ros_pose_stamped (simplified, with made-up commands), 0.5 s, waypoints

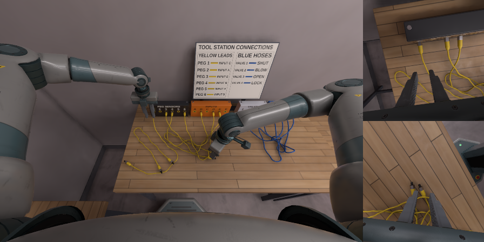R 396 -172 79, 0 1 -100, -74 67 0, 30. L 624 189 119, 0 0 -100, 0 -100 0, 30. Base. Head 0 52. Camera 132 0 701, 61 0 -79, 0 -100 0
right_pose: {position: {x: 0.3960, y: -0.1724, z: 0.0789}, orientation: {x: -0.405, y: 0.914, z: 0.004, w: 0.003}}
right_gripper: {position: 0.0301}
left_pose: {position: {x: 0.6242, y: 0.1886, z: 0.1188}, orientation: {x: 1.000, y: 0.000, z: -0.001, w: 0.001}}
left_gripper: {position: 0.0303}
base: {forward: 0.0000, left: 0.0000, turn_left: 0.000}
head: {pan: -0.001, tilt: 0.908}

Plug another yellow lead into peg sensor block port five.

right_pose: {position: {x: 0.4359, y: -0.1844, z: 0.0345}, orientation: {x: -0.515, y: 0.857, z: 0.001, w: 0.000}}
left_pose: {position: {x: 0.6242, y: 0.1887, z: 0.1185}, orientation: {x: 1.000, y: 0.000, z: -0.001, w: 0.001}}
